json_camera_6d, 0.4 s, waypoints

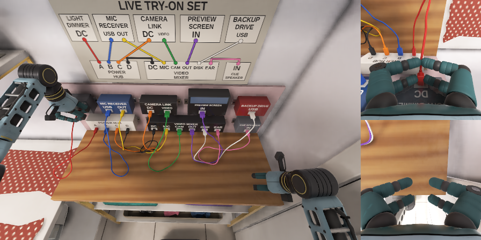R 317 230 577, 1 36 93, 100 2 -1, 26, tips 19 -21 110, 19 21 109, -19 21 109, -19 -21 109. L -424 -4 644, 0 59 81, -100 -1 1, 0, tips 19 7 108, 19 -7 108, -19 -13 108, -19 12 108. Base. Head 0 49. Camera 670, 0 -66 -75
{"right": {"position": [0.317, 0.230, 0.577], "rotation": [0.020, -0.933, 0.359, 1.000, 0.016, -0.014], "gripper": 0.026, "thumb": [0.019, -0.021, 0.110], "index": [0.019, 0.021, 0.109], "middle": [-0.019, 0.021, 0.109], "ring": [-0.019, -0.021, 0.109]}, "left": {"position": [-0.424, -0.004, 0.644], "rotation": [-0.014, 0.807, -0.591, -1.000, -0.012, 0.008], "gripper": 0.000, "thumb": [0.019, 0.007, 0.108], "index": [0.019, -0.007, 0.108], "middle": [-0.019, -0.013, 0.108], "ring": [-0.019, 0.012, 0.108]}, "base": [0.000, 0.000, 0.000], "head": [0.001, 0.848]}

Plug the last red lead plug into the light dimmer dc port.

{"right": {"position": [0.317, 0.230, 0.577], "rotation": [0.020, -0.933, 0.359, 1.000, 0.017, -0.012], "gripper": 0.026, "thumb": [0.019, -0.021, 0.110], "index": [0.019, 0.021, 0.109], "middle": [-0.019, 0.021, 0.109], "ring": [-0.019, -0.021, 0.109]}, "left": {"position": [-0.420, -0.007, 0.622], "rotation": [-0.014, 0.807, -0.591, -1.000, -0.012, 0.007], "gripper": 0.037, "thumb": [0.019, 0.027, 0.111], "index": [0.019, -0.027, 0.111], "middle": [-0.019, -0.027, 0.111], "ring": [-0.019, 0.027, 0.111]}, "base": [0.000, 0.000, 0.000], "head": [0.001, 0.848]}
